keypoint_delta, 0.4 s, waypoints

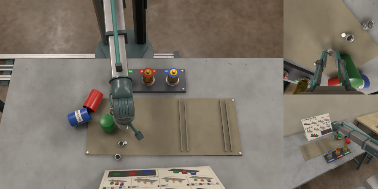R -93 1129 381, -6 100 7, -75 0 -66, 23. Base. Camera 1167, -2 91 42, 100 2 0

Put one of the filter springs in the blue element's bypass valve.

R560448553458499491482493487 B500500500
